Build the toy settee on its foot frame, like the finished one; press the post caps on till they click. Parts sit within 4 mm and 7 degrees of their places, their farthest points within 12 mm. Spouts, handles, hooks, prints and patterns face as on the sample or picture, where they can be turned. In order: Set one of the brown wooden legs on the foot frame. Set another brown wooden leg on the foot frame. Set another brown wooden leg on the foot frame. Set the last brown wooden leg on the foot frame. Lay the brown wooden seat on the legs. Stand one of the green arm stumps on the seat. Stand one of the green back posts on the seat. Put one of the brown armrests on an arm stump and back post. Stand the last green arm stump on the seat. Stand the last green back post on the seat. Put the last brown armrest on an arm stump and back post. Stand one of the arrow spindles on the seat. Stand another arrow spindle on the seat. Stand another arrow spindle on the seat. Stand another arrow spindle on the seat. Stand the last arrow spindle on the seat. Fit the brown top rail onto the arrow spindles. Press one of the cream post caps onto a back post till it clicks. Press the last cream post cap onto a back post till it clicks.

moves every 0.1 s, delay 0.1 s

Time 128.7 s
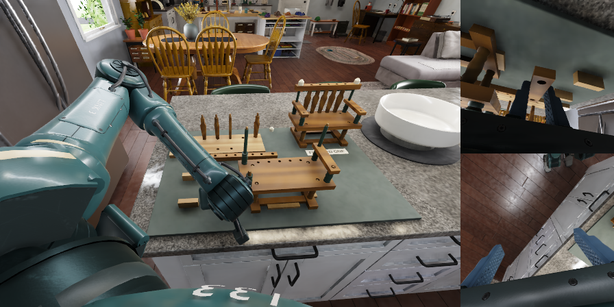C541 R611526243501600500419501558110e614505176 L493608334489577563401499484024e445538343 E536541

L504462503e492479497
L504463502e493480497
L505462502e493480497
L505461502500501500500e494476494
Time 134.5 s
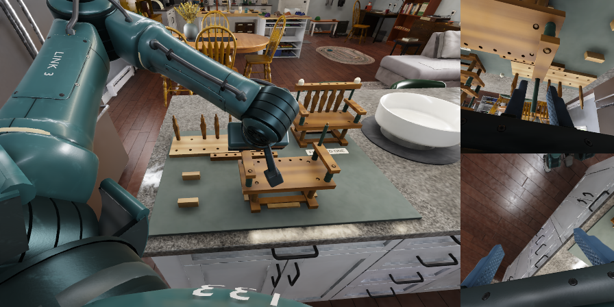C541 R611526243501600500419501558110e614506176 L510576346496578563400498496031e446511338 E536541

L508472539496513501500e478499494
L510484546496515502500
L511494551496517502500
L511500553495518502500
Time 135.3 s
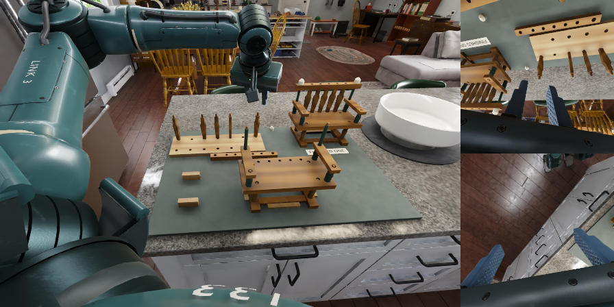C541 R611526243501600500419501558110e614506176 L518565383516586548408496538031e436516337 E536541

L510511548496516501500e525513509
L509522541496514501500
L508534533497512501500
L507544527498510501500
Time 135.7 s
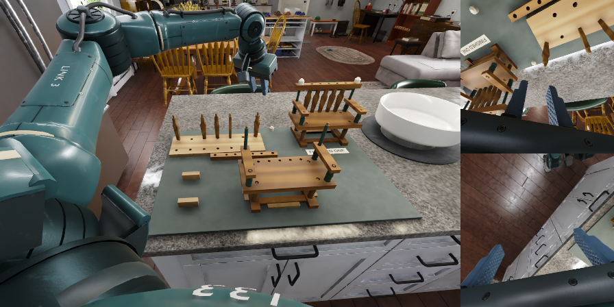C541 R611526243501600500419501558110e614506176 L522569403524590537419498559031e446520341 E536541

L505545522498508501500
L504536515499506501500
L503523509499504501500
L502511504
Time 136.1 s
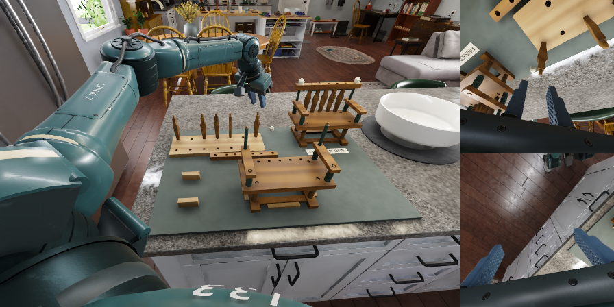C541 R611526243501600500419501558110e614506176 L523585412527591530426499567031e454530343 E536541

L500504501500500500500
hold
hold
L500505500
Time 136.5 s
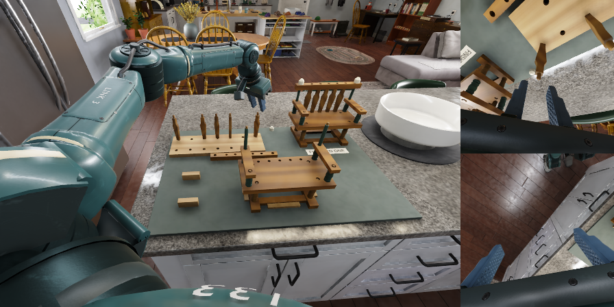C541 R611526243501600500419501558110e614506176 L524589413527592529428499569031e456532344 E536541

L501511500
L501520500e502505500
L501524500
L500522500
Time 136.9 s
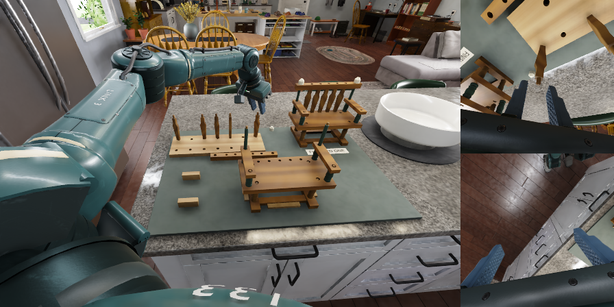C541 R611526243501600500419501558110e614506176 L524593413527592530428499569031e457533344 E536541

L500515500
L500508500
hold
hold
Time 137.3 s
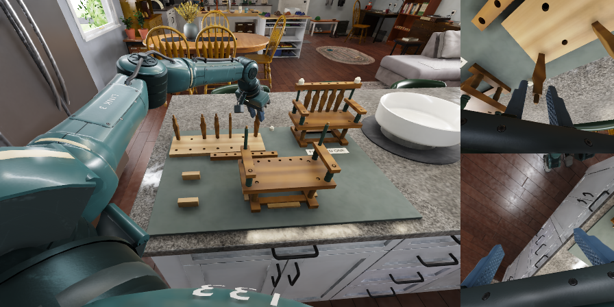C541 R611526243501600500419501558110e614505176 L524600413527592529428499569031e457536344 E536541

L500499500501500500470
hold
L500500500500500500500
hold
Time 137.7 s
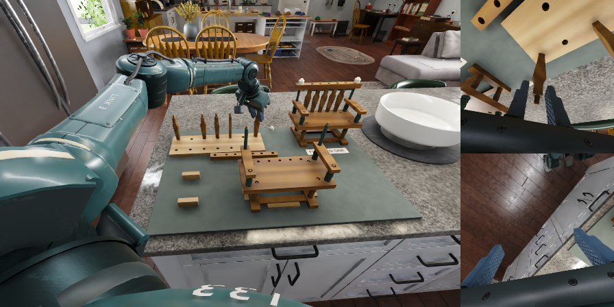C541 R611526243501600500419501558110e614505176 L524600413527591530428499569022e457536344 E536541

hold
hold
L500500500
L500495500
L500489500
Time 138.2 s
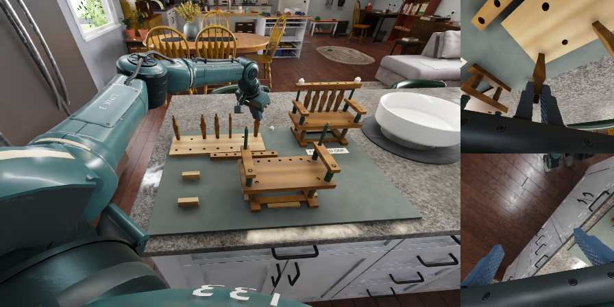C541 R611526243501600500419501558110e614505176 L524600413527591530428499569013e457536344 E536541

L501479497500499500500
L503472492500497500500
L508468483500493500500
L512468474499488500500e496474496
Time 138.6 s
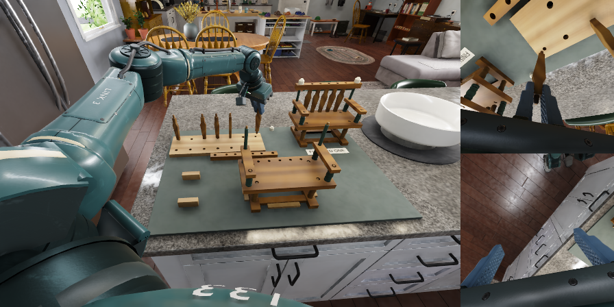C541 R611526243501600500419501558110e614505176 L525590411526591531426499567013e456532344 E536541

L516468466499485500500
L519468462500484500500
L520476460500483500500
L520484458500481500500
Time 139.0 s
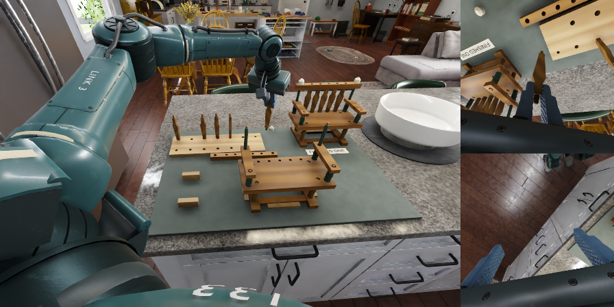C541 R611526243501600500419501558110e614506176 L531579399520591536415499552013e455522342 E536541

L521493457499480500500e519482494
L521497456499480500500e524483493
L521500455499480500500e527486492
L521501455500480500500
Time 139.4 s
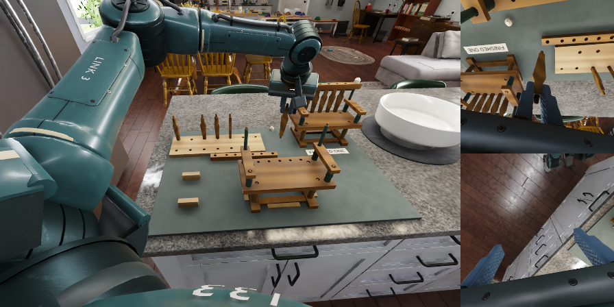C541 R611526243501600500419501558110e614506176 L540574382509591540404498527013e462515339 E536541

L521500456500481500500
L519500459500482500500
L514500469500486500500
L509500480500491499500
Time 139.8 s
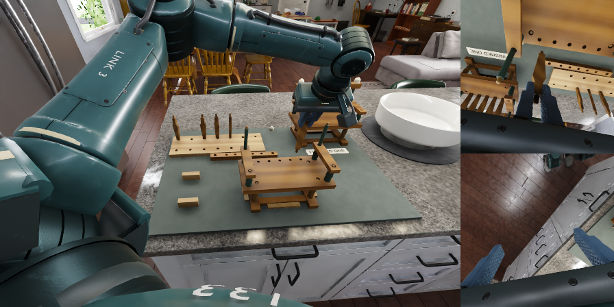C541 R611526243501600500419501558110e614506176 L549574362497590543400498497013e475511336 E536541

L504501491499496499500
L502501497
hold
hold
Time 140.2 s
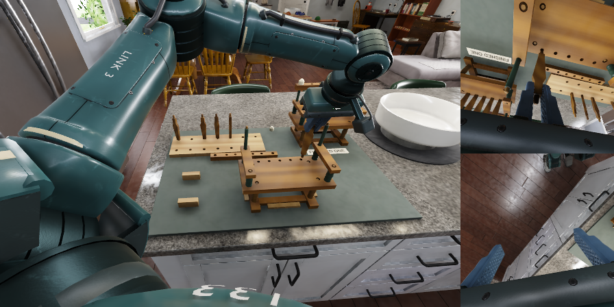C541 R611526243501600500419501558110e614506176 L551574358495591542400499491013e479510334 E536541

L499504501
L499508502501500501500
L499511502e503502500
L500511501e503502500
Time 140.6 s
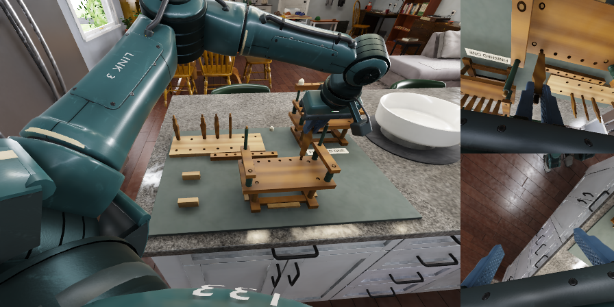C541 R611526243501600500419501558110e614506176 L551576359494590542400498492013e479511334 E536541

L500511500e501503501
L500513501499499500500e501506502
L500514502e501506502
L500513502499500500500
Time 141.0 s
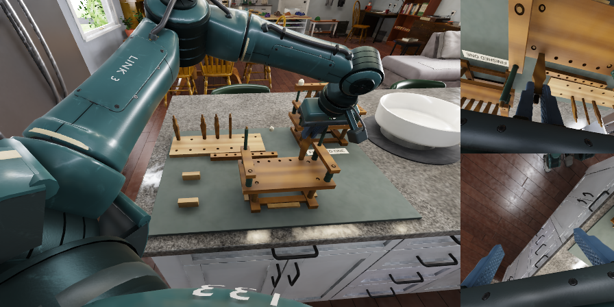C541 R611526243501600500419501558110e614506176 L551580359495590542400498491013e480512335 E536541

hold
hold
L500509500
L500505500
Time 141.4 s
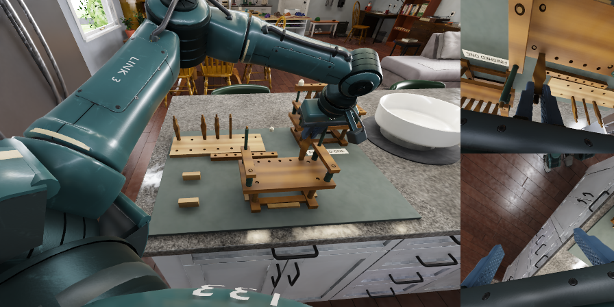C541 R611526243501600500419501558110e614506176 L551580360495590543400499491013e481513335 E536541

hold
hold
hold
L499503499500500500500
L499501499500500500510
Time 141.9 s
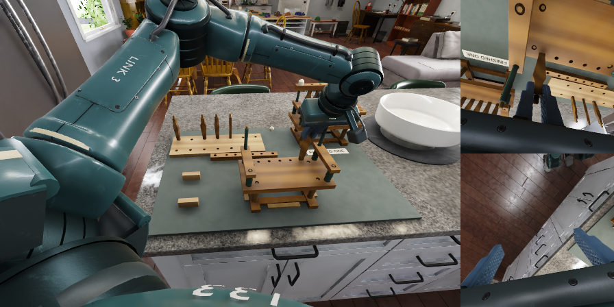C541 R611526243501600500419501558110e614506176 L551580359495590542400498491013e480513335 E536541

L500501499500500501509
L500501500499500501500
hold
L500498500
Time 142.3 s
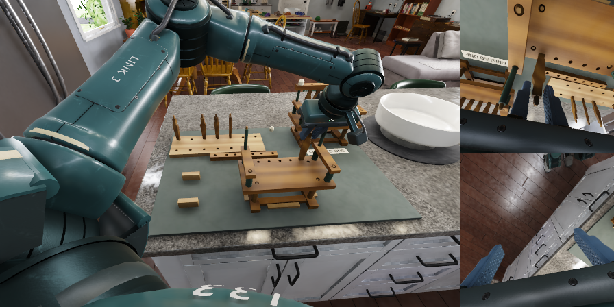C541 R611526243501600500419501558110e614506176 L551581359494590543400498491022e480513335 E536541

L500495500
L500490500
L499482501
L496477503
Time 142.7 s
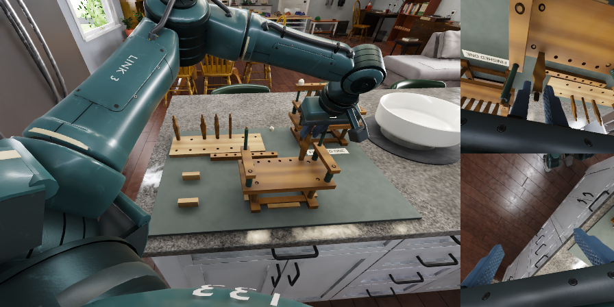C541 R611526243501600500419501558110e614506176 L551579359494590542400498491022e480512334 E536541

L488483511499500499500
L480493520498500499500e479497505
L472505529497500500500e473503508
L467510534496501500505e470508510
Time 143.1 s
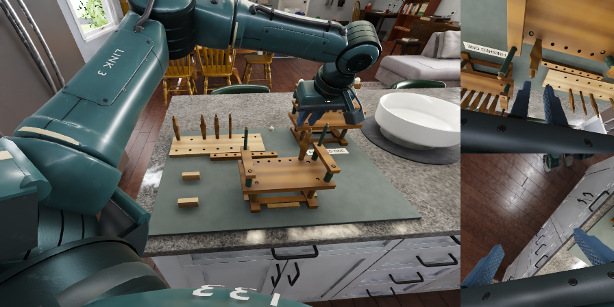C541 R611526243501600500419501558110e614506176 L547572362495591541400498491022e474510335 E536541

L464513536496501500500e468512510
L463513538497500500500e469512508
L463514537497500500500e472513507
L463513537497500500500e474512505
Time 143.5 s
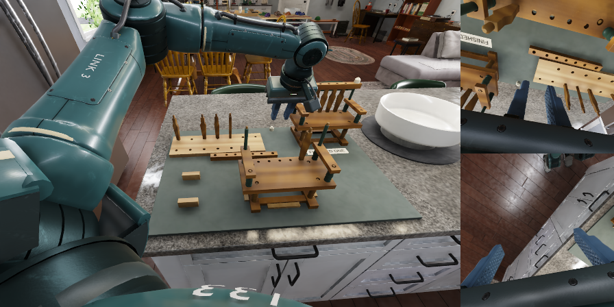C541 R611526243501600500419501558110e614506176 L534576376495593536400498492027e462514339 E536541

L463513537497500500500e477512504
L464513537497500500500e481512503
L464512537496501500500
L464512537496501500500
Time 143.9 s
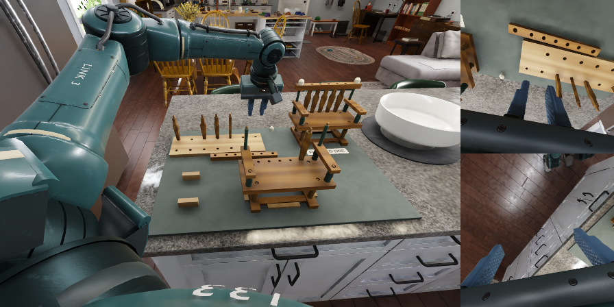C541 R611526243501600500419501558110e614506176 L516582393495595531400498492027e452519341 E536541

L465512535497500499500
L468512532498500500500
L475509525498500500500
L485505516
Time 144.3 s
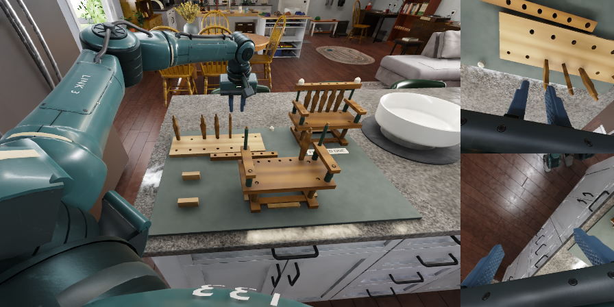C541 R611526243501600500419501558110e614506176 L501587407496596526400498493027e448525342 E536541

L494502507
L498500502
hold
hold
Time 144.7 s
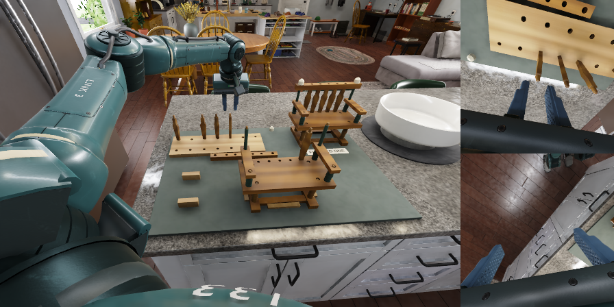C541 R611526243501600500419501558110e614506176 L497589411496597525400498493027e449527343 E536541

L500505500
L500511500e501501500
L501520500
L501524500
L501523500
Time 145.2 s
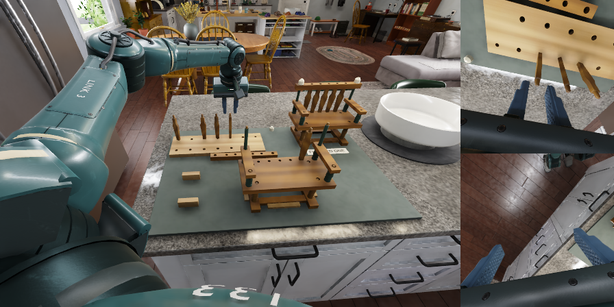C541 R611526243501600500419501558110e614506176 L497591411496597525400498493027e449528343 E536541

L500515500
L500508500
hold
hold
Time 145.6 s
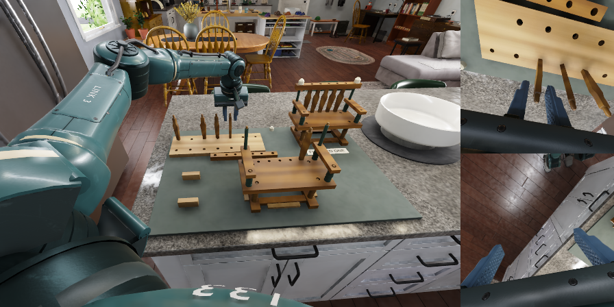C541 R611526243501600500419501558110e614506176 L497600411496597525400498493027e449531343 E536541

L500500500500500500474
hold
hold
hold
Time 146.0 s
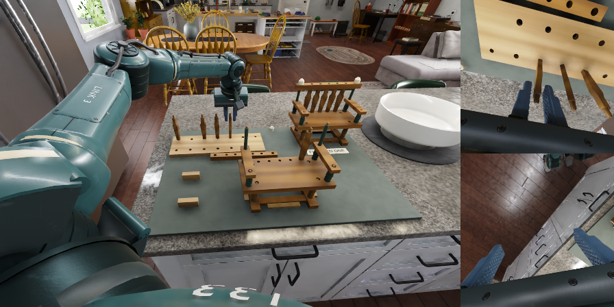C541 R611526243501600500419501558110e614506176 L497600411496597525400498493015e449531343 E536541

hold
hold
L500499500
L500495500
L501489500
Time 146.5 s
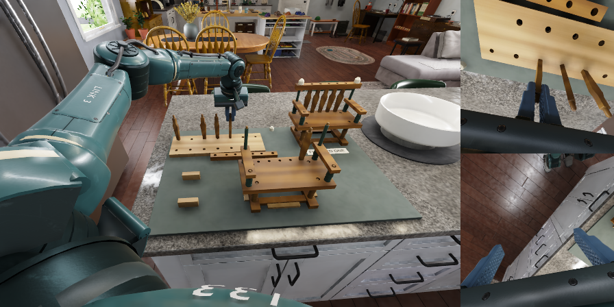C541 R611526243501600500419501558110e614506176 L497600411496597525400498493009e449531343 E536541

L502481498500501500500
L503475496500504500500
L508474491500508500500
L513477486500512500500e495486497
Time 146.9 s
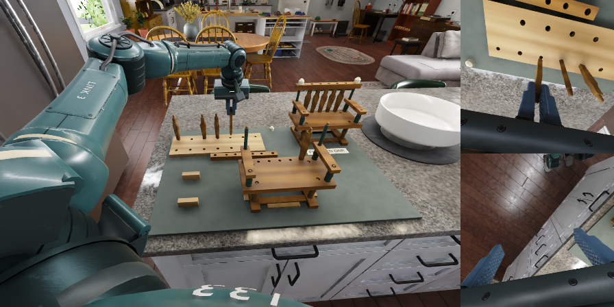C541 R611526243501600500419501558110e614506176 L498591410497597525400498497009e448528343 E536541

L517479480499516500500
L518478478499519500500
L519478477500519500500
L520479477500519500500
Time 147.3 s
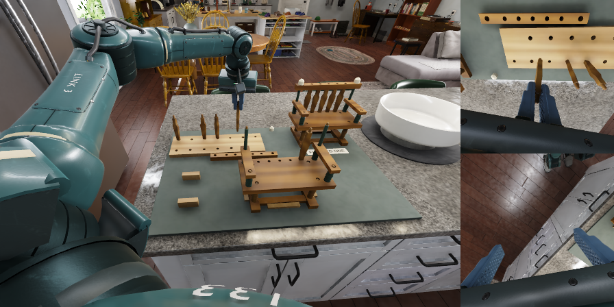C541 R611526243501600500419501558110e614506176 L505584403502597524401498517009e446523342 E536541

L520481476499520500500
L520485477499520500500
L520491477500519499500e500495499
L520496477500519499500e501495499
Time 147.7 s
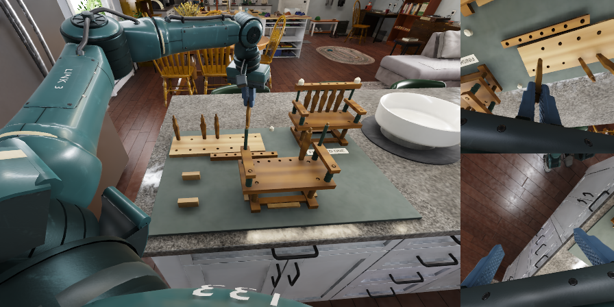C541 R611526243501600500419501558110e614506176 L514575393510597522412499547009e445521341 E536541

L519499477500519500500
L520500476500519500500
L520500476499519500500
L520500476499519500500
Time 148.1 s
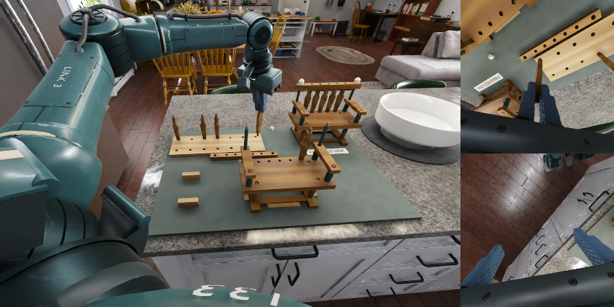C541 R611526243501600500419501558110e614506176 L522575383516597518428499569009e445520340 E536541

L519500477500519500500
L519500476500519500500
L519500476500519500500e508498500
L520500476500520500500e510497500
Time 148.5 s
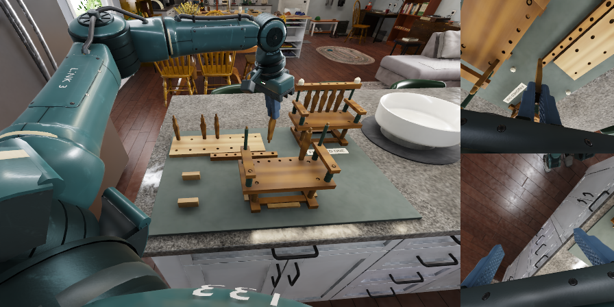C541 R611526243501600500419501558110e614506176 L530575373520597512449500586009e448520341 E536541

L519500477500519500500e510498500
L519500477500519500500
L518500477500518500500
L517500479499517500500
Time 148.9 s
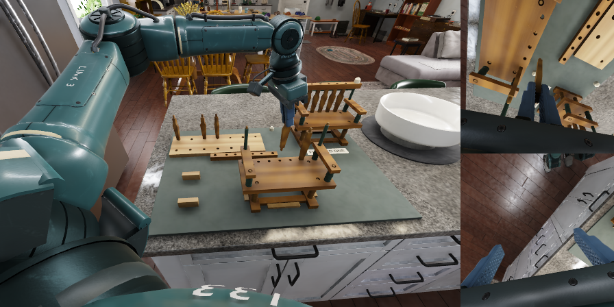C541 R611526243501600500419501558110e614506176 L538574363523597506475500597009e452519341 E536541

L512500484499513500500
L507500490500508500500
L504500495
hold
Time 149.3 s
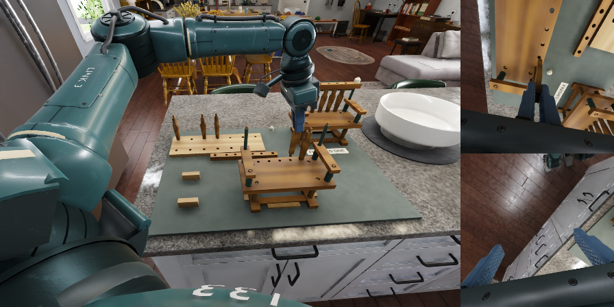C541 R611526243501600500419501558110e614506176 L543574357523597501492501600009e456520341 E536541

hold
hold
L499504500500501499500
L499509500
L500511500
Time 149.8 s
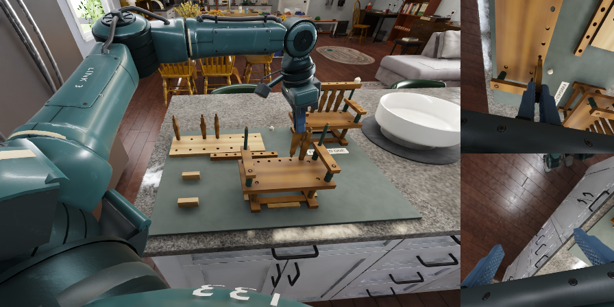C541 R611526243501600500419501558110e614506176 L543575357524597501492501600009e456520341 E536541

L501511500
L501511500
L500513500
L501514500500500501500
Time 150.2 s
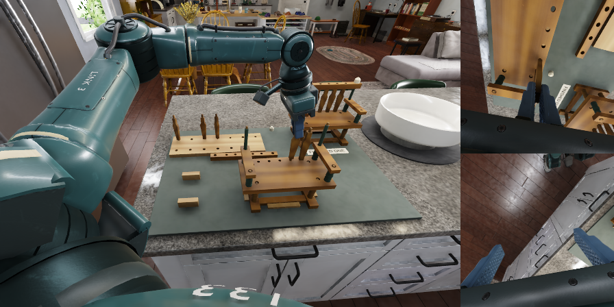C541 R611526243501600500419501558110e614506176 L543579357524597501492501600009e456523342 E536541

L501513500e503501500
L501513500
L500512500
L500509500
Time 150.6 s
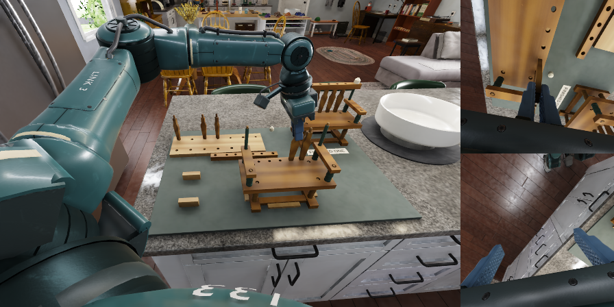C541 R611526243501600500419501558110e614506176 L544581358524597502492500600009e457522343 E536541

L499505500499500501500
hold
L499504500
hold
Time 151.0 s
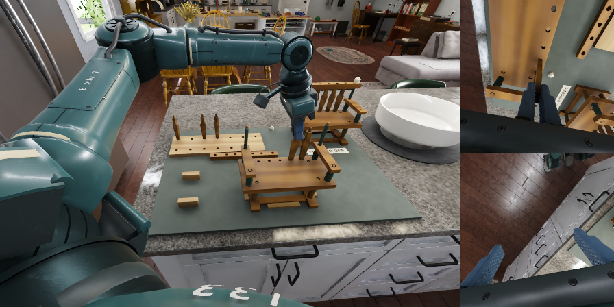C541 R611526243501600500419501558110e614506176 L543580357524597501492501600009e456522342 E536541

hold
L499503500
L499501500500500500513
hold
L499501500
hold
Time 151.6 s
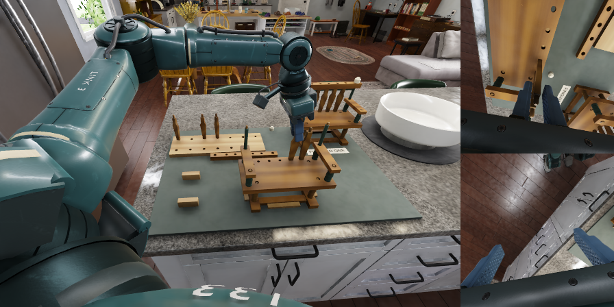C541 R611526243501600500419501558110e614505176 L543581357525597501492501600022e456522342 E536541

L500499499
L500495500
L500489500
L498481501
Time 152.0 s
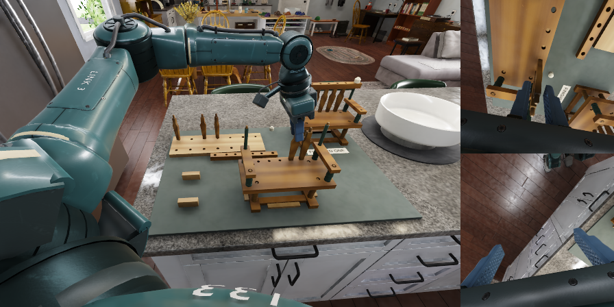C541 R611526243501600500419501558110e614505176 L543579357524597501492501600022e456522342 E536541

L496477503500499501500
L487484512500496501500
L478494521500493500509e483497499
L468504530500490500500
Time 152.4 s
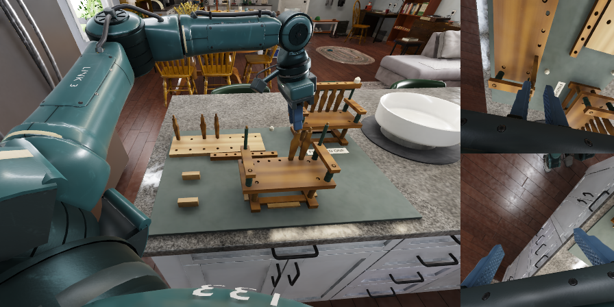C541 R611526243501600500419501558110e614505176 L540572360524597502489500599022e454520341 E536541

L463509534500488500500
L460513537500487500500
L461514537500488500500e476508498
L461513537500488500500e478507497
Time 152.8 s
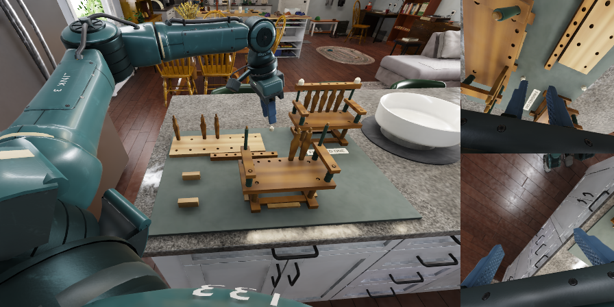C541 R611526243501600500419501558110e614506176 L526576372523597506474500597031e444523341 E536541

L460512537500488500500e482507498
L460513537500488500500
L460513537501488501500
L460513537501488501500
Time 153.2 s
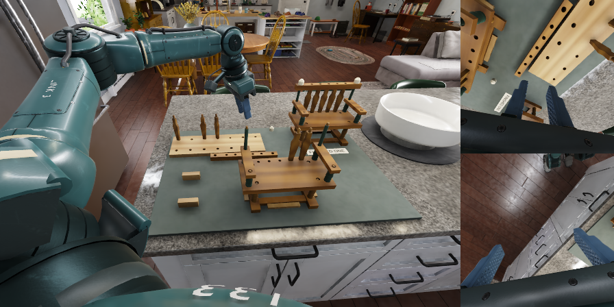C541 R611526243501600500419501558110e614506176 L508582389522597510456501590031e435526340 E536541

L460512537500488500500
L461512536500488500500e495505499
L465511532500489500500
L474508525501491500500
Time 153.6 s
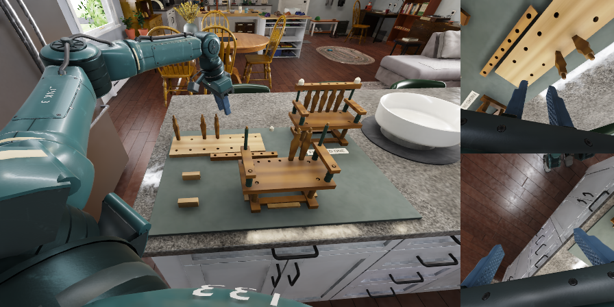C541 R611526243501600500419501558110e614506176 L493586402519597513443500582031e432529339 E536541

L483506516501494500500
L492503507
L497500503
hold
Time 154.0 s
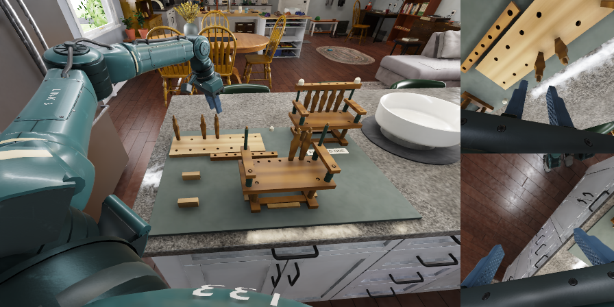C541 R611526243501600500419501558110e614506176 L485589410518597515436500577031e432531340 E536541

hold
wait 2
L501505500
L501511500
L500520500
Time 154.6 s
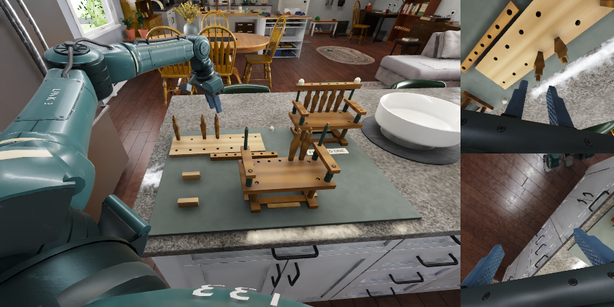C541 R611526243501600500419501558110e614506176 L485589410518597516436500577031e432531340 E536541

L500525500
L500522500
L500515500499500501500
L500508500
